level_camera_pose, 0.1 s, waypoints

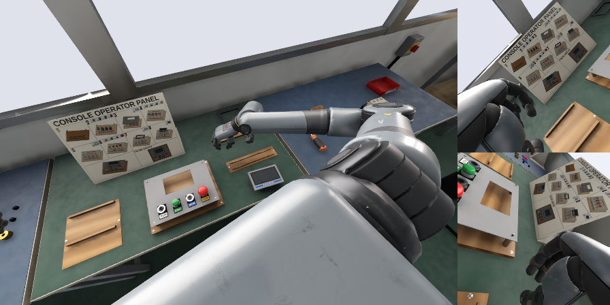R -23 619 430, -1 100 1, -100 -1 6, 22, tips 17 28 123, 25 66 124, 6 66 125, -13 40 67. L -530 424 29, 0 100 0, 14 0 -99, 19, tips 18 -21 108, 26 -70 109, 6 -44 75, -13 -40 67. Base. Head -33 57. Camera 715, 0 84 54, 100 0 0
R494655358499600501400499506022t500500500i500500500m500500500r500500500 L367606257500600500514500401019t500500500i500500500m500500500r500500500 B500500500 E500500

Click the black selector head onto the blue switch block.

R508656375499600500401499487021m500501500 L367606257500600500514500401020t501500500i500500501
